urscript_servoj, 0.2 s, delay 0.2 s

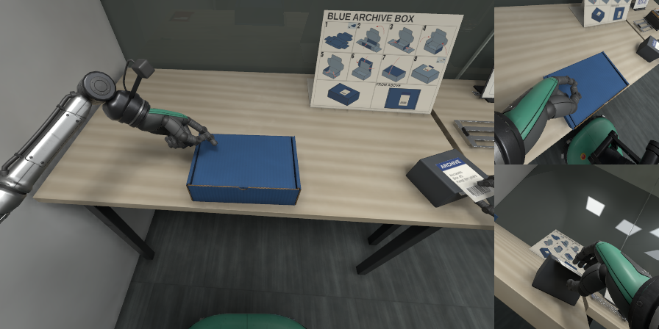R joints -30 61 10 69 20 60 42, 408 -545 837, 82 26 -50, 48 16 86, 35, tips 15 22 124, 21 72 126, 4 72 125, -13 72 122, -27 74 109. L joints 40 39 -29 95 81 -82 29, 475 115 897, -53 -53 -66, -85 36 39, 0, tips 32 -78 94, 29 -110 121, 6 -40 64, -10 -38 59, -22 -37 54. Torso joints 250. Base. Head 0 45. Camera 131 0 1296, 62 0 -78, 0 -100 0
servoj([-0.5244, 1.0569, 0.1767, 1.2126, 0.3487, 1.0559, 0.7386]) # right
rq_move(162) # right
set_thumb([0.015, 0.022, 0.124]) # right
set_index([0.021, 0.072, 0.126]) # right
set_middle([0.004, 0.072, 0.125]) # right
set_ring([-0.013, 0.072, 0.122]) # right
set_little([-0.027, 0.074, 0.109]) # right
servoj([0.6908, 0.6731, -0.5013, 1.6637, 1.4178, -1.4343, 0.5116]) # left
rq_move(255) # left
set_thumb([0.032, -0.078, 0.094]) # left
set_index([0.029, -0.110, 0.121]) # left
set_middle([0.006, -0.040, 0.064]) # left
set_ring([-0.010, -0.038, 0.059]) # left
set_little([-0.022, -0.037, 0.054]) # left
set_torso([0.250])
set_base([0.000, 0.000, 0.0000])
set_head([0.0004, 0.7837])

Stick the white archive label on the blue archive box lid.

servoj([-0.5276, 1.0559, 0.1785, 1.2130, 0.3488, 1.0573, 0.7381]) # right
rq_move(180) # right
set_thumb([0.015, 0.027, 0.124]) # right
set_index([0.021, 0.067, 0.126]) # right
set_middle([0.004, 0.067, 0.125]) # right
set_ring([-0.013, 0.066, 0.122]) # right
set_little([-0.027, 0.069, 0.109]) # right
set_thumb([0.033, -0.078, 0.095]) # left
set_index([0.029, -0.109, 0.121]) # left
set_ring([-0.010, -0.037, 0.059]) # left
set_little([-0.021, -0.038, 0.055]) # left
set_base([0.000, 0.000, -0.0002])
set_head([0.0034, 0.7828])
